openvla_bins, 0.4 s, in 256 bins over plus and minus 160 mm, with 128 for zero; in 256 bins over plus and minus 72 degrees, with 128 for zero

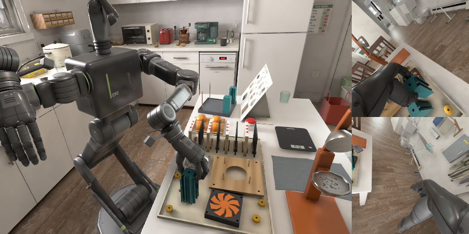R -341 69 532, 5 88 47, 57 36 -74, 96, tips 15 -12 123, 21 106 124, 4 106 125, -13 107 122, -28 104 102. L 50 195 720, 6 88 47, -88 -18 44, 34, tips 15 -20 124, 23 -66 125, 6 -73 125, -10 -41 60, -21 -41 54. Base. Camera 1452, -6 -88 -47

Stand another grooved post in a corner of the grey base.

128 128 128 128 128 128 255 128 128 128 128 128 128 128 128 128 128 128 128 128 128 128 138 62 124 128 128 128 53 128 128 128 128 128 128 128 128 128 128 127 126 127 127 126 128 128 128
